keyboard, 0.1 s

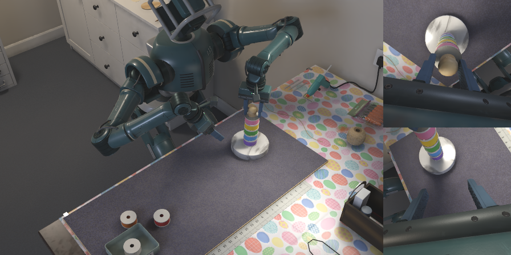R 52 1108 1197, 55 80 24, 40 0 -92, 76. L 198 1111 1294, -1 100 -1, -95 -1 31, 42. Base. Camera 1306, -2 67 74, 100 3 0

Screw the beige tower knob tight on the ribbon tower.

L> s1 q6
